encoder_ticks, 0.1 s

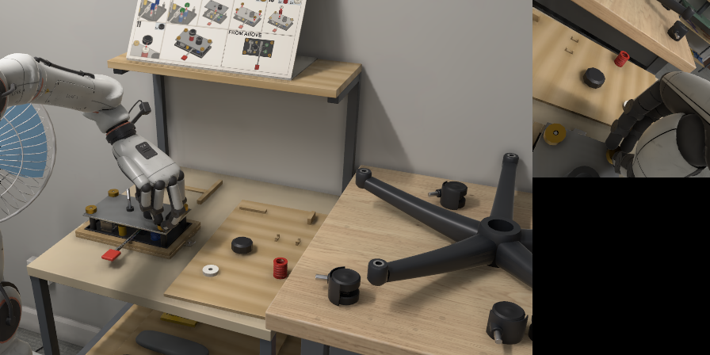R joints -11 7 108 -65 97 91, 525 -48 83, 1 0 -100, -15 -99 0, 0, tips 14 59 173, 33 75 175, 8 84 177, -14 61 79, -31 59 72. Torso joints 342. Base. Camera -494 -786 785, 81 39 -44, 43 -90 1
1927,2122,3277,1312,3151,3082,0,14,59,173,33,75,175,8,84,177,-14,61,79,-31,59,72,342,0,0,2048

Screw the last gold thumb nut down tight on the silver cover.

1927,2121,3277,1311,3153,3081,0,25,79,164,31,69,172,8,71,171,-14,61,79,-30,59,72,342,0,0,2048
